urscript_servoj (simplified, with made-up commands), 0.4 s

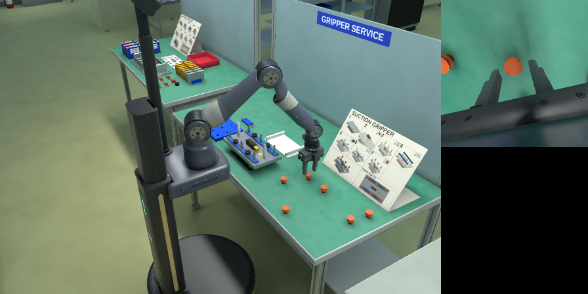R joints 23 60 79 0 41 66, 520 -196 52, 0 0 -100, 100 0 0, 46. Torso joints 582. Base. Camera -480 -1325 1140, 37 76 -54, 88 -47 -5
servoj([0.4056, 1.0388, 1.3786, 0.0036, 0.7228, 1.1583])
rq_move(149)
set_torso([0.582])
set_base([0.000, 0.000, 0.0000])

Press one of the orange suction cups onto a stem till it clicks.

servoj([0.4090, 1.0899, 1.3671, 0.0038, 0.6834, 1.1546])
